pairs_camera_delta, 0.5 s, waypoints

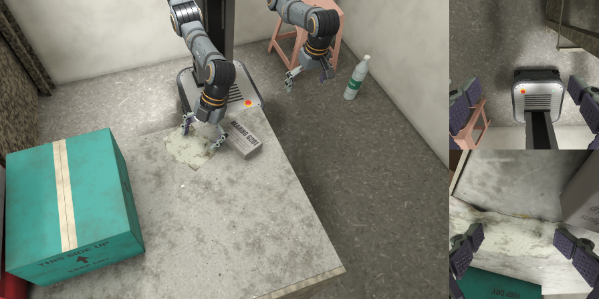R -73 -22 975, -27 75 60, 85 48 -22, 100. L 256 -203 1043, -1 54 84, -95 27 -18, 106. Camera 1590, 1 -55 -84

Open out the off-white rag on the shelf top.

R: position x=+3 y=+7 z=+0 rotation rx=+0.1 ry=-0.2 rz=+0.2 grip=-1 | L: position x=+0 y=+0 z=+0
